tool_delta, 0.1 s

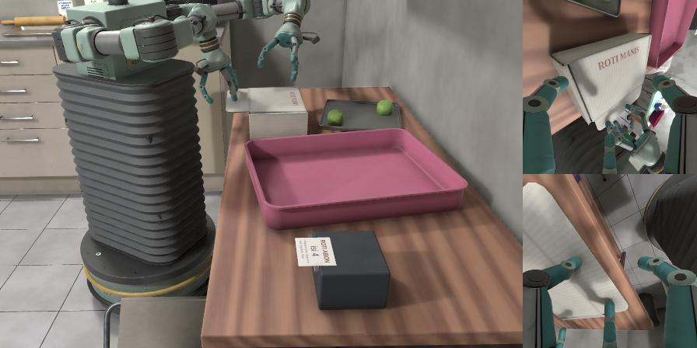R -121 456 1422, 26 97 1, -51 12 85, 91, tips 0 -54 147, 46 26 146, -47 27 146. L 62 392 1503, -23 74 -63, 43 -50 -75, 131, tips 0 75 147, 63 -37 147, -63 -37 147. Base. Camera 1347, -1 46 89, 100 2 0

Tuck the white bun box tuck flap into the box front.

R504503521500500500499t500500500i500500500m503501500 L524534530494496515499t500499500i500500500m500500500 B500500500
